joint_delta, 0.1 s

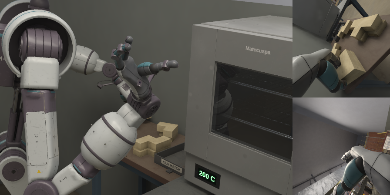R joints 3 16 30 140 -109 -70 129, 253 -579 1411, 22 -80 56, -90 6 43, 119, tips 21 -14 152, 30 130 154, 6 130 155. L joints 27 74 -40 110 82 -32 -59, 576 391 882, 41 13 -90, -31 95 -1, 43, tips 22 -28 153, 30 -90 155, 6 -93 154. Torso joints 554. Base. Camera -157 -1570 1642, 36 88 -31, 93 -37 3

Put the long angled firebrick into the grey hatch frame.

R499500500500500500501500t500500500i500500500m500500500 L505497500498523488474485t502473493i499519495m500508498
